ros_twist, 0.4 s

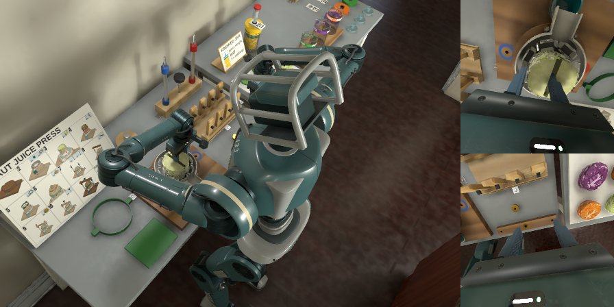R 289 -356 203, -1 -1 -100, -1 -100 1, 64. L 362 8 127, 1 -1 -100, 1 100 -1, 44. Base. Camera -175 659 1395, 26 -50 -82, -80 -59 11

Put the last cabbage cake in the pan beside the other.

right_twist: {linear: {x: 0.000, y: 0.000, z: 0.000}, angular: {x: 0.00, y: 0.00, z: 0.00}}
right_gripper: {position: 0.064}
left_twist: {linear: {x: 0.000, y: -0.001, z: 0.011}, angular: {x: 0.00, y: 0.00, z: 0.00}}
left_gripper: {position: 0.044}
cmd_vel: {linear: {x: 0.000, y: 0.000}, angular: {z: 0.000}}
